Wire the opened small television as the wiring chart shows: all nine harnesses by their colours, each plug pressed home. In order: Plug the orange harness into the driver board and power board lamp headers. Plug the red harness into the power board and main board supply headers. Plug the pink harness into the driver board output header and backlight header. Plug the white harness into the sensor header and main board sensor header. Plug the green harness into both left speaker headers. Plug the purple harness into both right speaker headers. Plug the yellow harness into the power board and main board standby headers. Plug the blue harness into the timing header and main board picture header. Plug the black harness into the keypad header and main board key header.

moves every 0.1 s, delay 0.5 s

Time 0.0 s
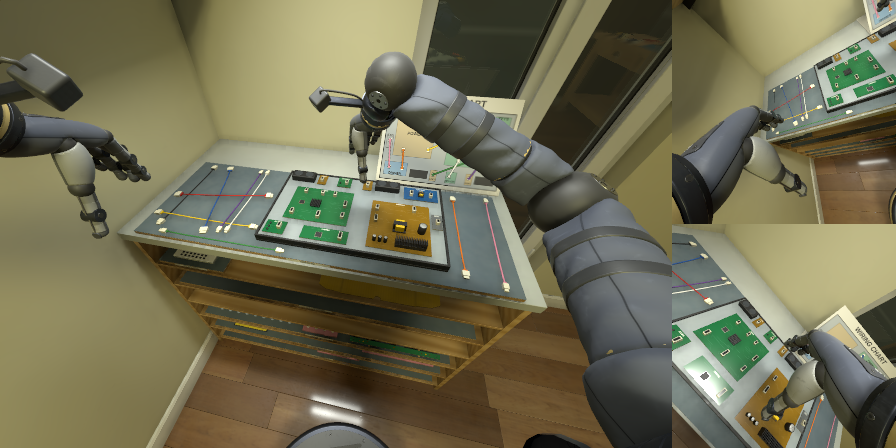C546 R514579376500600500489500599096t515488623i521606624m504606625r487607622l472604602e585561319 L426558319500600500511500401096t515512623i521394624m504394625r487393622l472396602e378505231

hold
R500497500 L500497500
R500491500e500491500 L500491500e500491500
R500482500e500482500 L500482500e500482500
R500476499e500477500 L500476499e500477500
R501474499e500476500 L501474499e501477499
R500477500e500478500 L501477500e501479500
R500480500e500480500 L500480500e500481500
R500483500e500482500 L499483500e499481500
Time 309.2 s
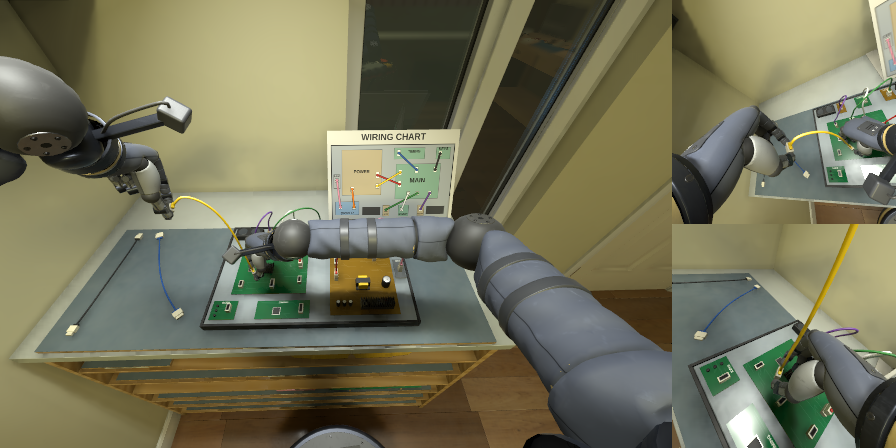C546 R451631340472595487446495584012t516528625i516565625m506543574r490540566l478539560e559582319 L432570329500600500537500407005t515468624i516441626m507455563r490457556l478458551e374550271

Rt501508497i501492497m500500498r500500498l501501498
Rt502512496i502489496m500500497r500500497
Rm500500497l501501497
Rt501513496i502489496m500500497r500500497
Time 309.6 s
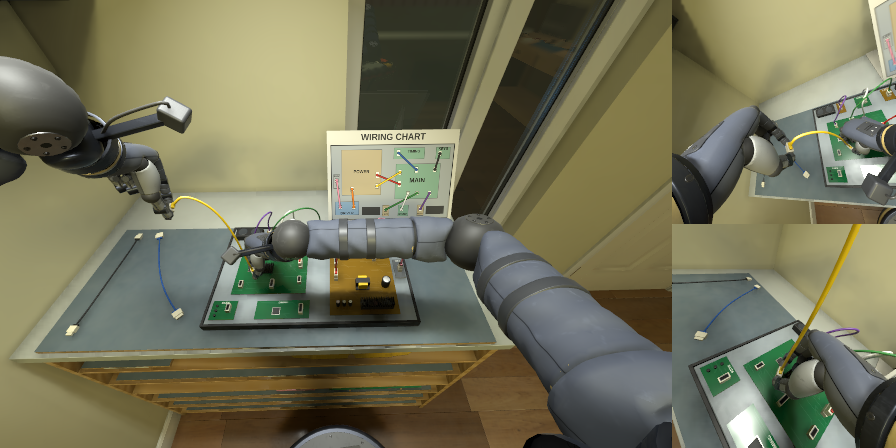C546 R451631340472595487446495584005t515532625i515561626m506543574r490540566l478539560e559582319 L431570329500600500537500407005t515468624i516441626m507455563r490457556l478458551e374550271

Rm500500497r500500497l501500498
Rm500500497r500500497l500500498
R501499500 L501501500500501499500t501492498i501507498r500500501
R502495501500501500500m500500497r500501497l500500498 L501503500500501498500m500500501
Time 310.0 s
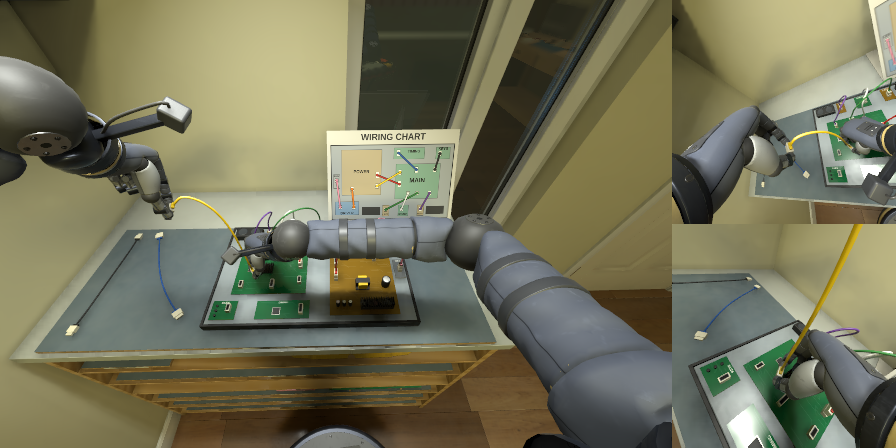C546 R451631340472595487446495584004t515533624i516560625m506544572r490540563l479540557e559582319 L431570329500600500537500407005t515468624i516441626m507455563r490457556l478458551e374550271

R505486504499503500500 L501506501501502496500t502493498r500501502l500500501
R509476506499504499500m500500497r500501497l500501498 L502508502502503494500i501507498m500500502
R514464509500505499500 L502510502502504492500i501506498l500501501
R517456512500507498500t502512497m500500497r500501498l500501498e511472507 L502512502502505491500t500494498r500500501l501501501
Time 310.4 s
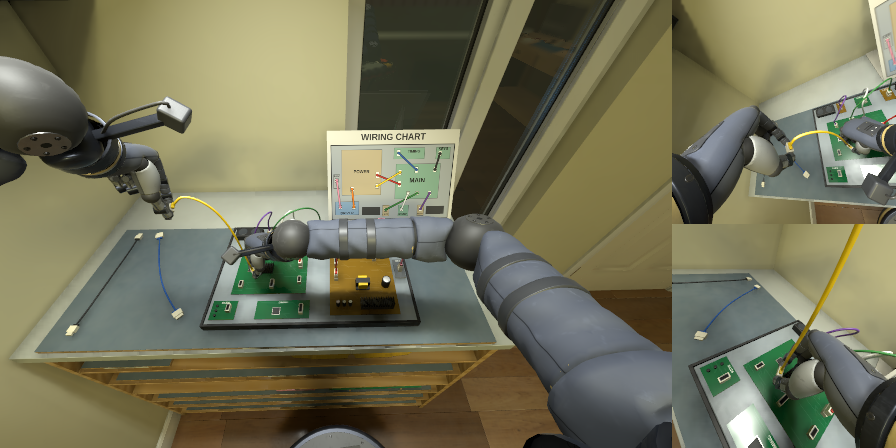C546 R451631340472595487446495584004t515533624i516560625m506544568r490540560l479540554e559582319 L432571329501600500536500407005t515468624i516440626m507455563r490457556l478458551e373550271

R519452513499508498500e509467507 L503513502502505490500m500501501
R520452514499508498500 L503513503502505490500
R525459514499508498500 L502514503502505491500m500500501l500500501
R531469513499509498500 L503516503502505491500
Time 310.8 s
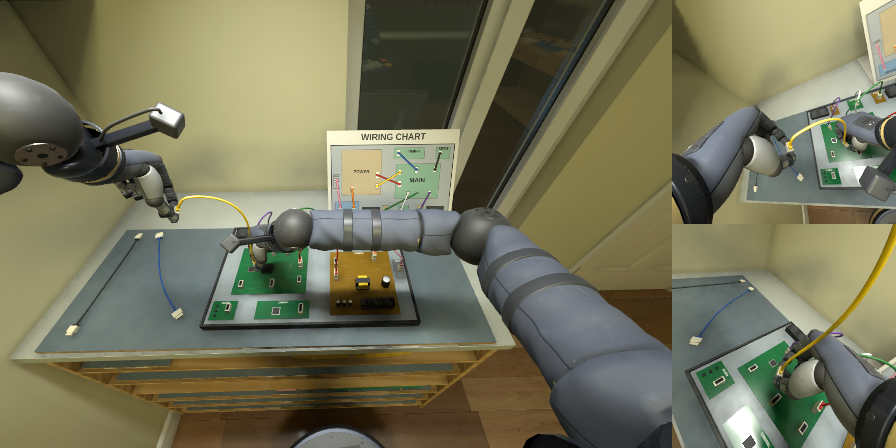C546 R455621342472595489451496587004t515533624i516560625m506544565r490541557l478541552e562577321 L433574330509600502532499405005t516468624i515440626m507455565r490458558l478459552e371553266

R539481512499509498500 L506520505502505491500r500500501
R545490511499509498500 L508526507502504492500
R549497512499510497500e536494491 L511534508502504492500
R550500512499510497500e537494489 L513540509502504493500
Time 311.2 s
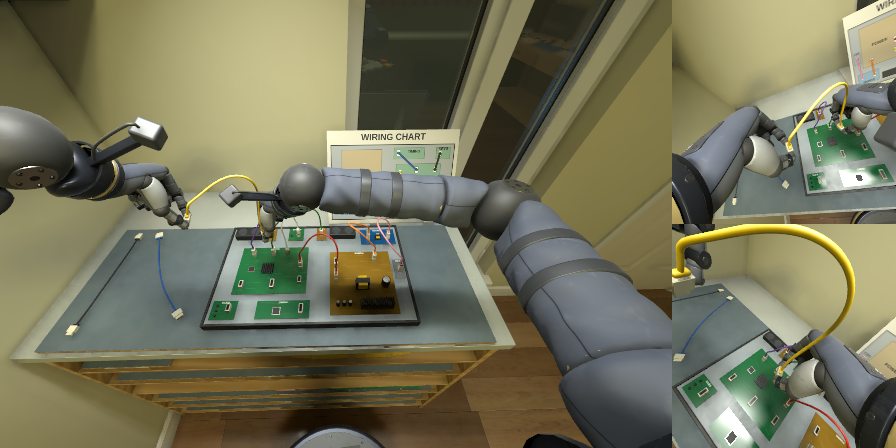C546 R466600349473596491464498593004t516533625i516560625m507544563r490542556l478541551e568565323 L434581332524597503523497403005t515468624i516440626m507456566r490458559l479460553e368557259

R549503511499510498500e533496488 L514543510501503493500
R544506509498509498500 L514544510501503493500t500493498i501508498r500500499
R534516506499508498500 L513542510502503493500t500491498i501509498m500500499l500499499
R522528503499507498500 L513540510502504493500t501490497i502510497m500500498r499500498l500499498
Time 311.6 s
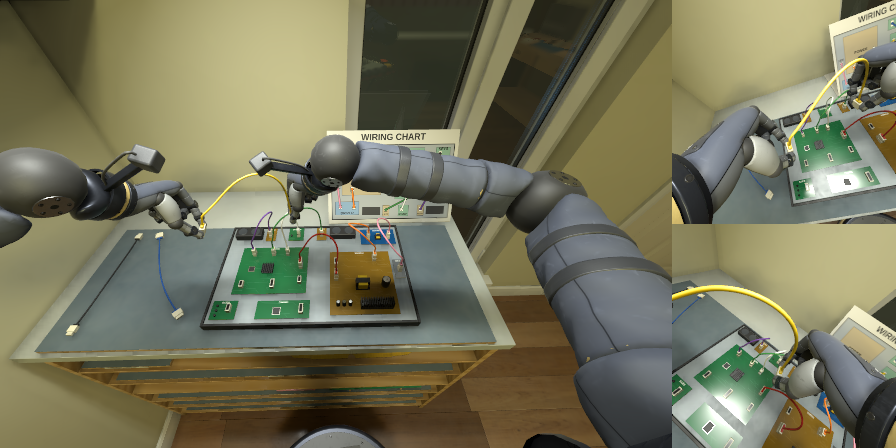C546 R483596354475597494476500597004t516533625i516560625m507544563r490542556l478541551e581561320 L438591334535594503517497401005t515468624i516440626m507456566r490458559l478460554e367562255

R509541500499505498500 L510535508502504493500t501489497i502511496m500500497r499499498e504513502
R500550497500504498500 L506528506502503493500t501488497i502513496r500499498l500500498
R496554495500504499500 L503521505502503494500
R495552495500504499500e491526498 L502517503502503494500t501492498i501509498
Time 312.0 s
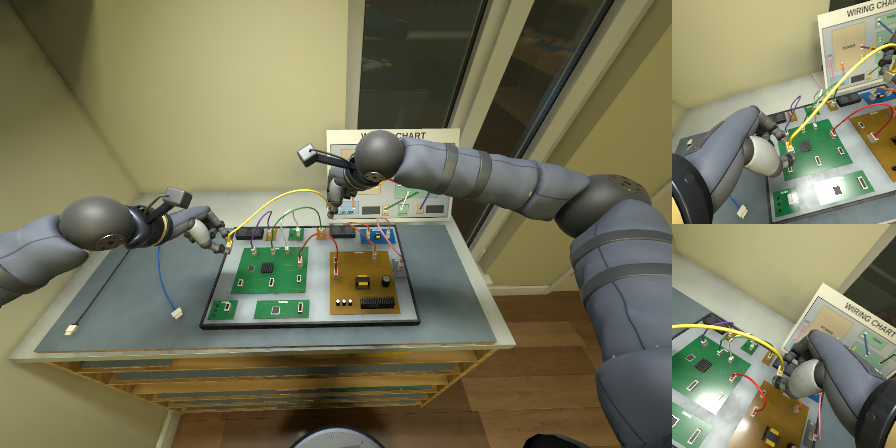C546 R502599358477597496490502599004t516533625i516560625m507544563r490542556l478541551e594561315 L444609339545589503511497401005t515468624i515440626m507456566r490458559l478459554e368570256

R496544496500503499500e491519499 L501512502501503494500t501495498i501506498m500500501l501500501
R497534497500502500500 L500508502501502496500t501495499m500500502r500501501
R499522498500502500500 L500505501501501498500r500501502l501501502
R499511499 L501502500m499500502
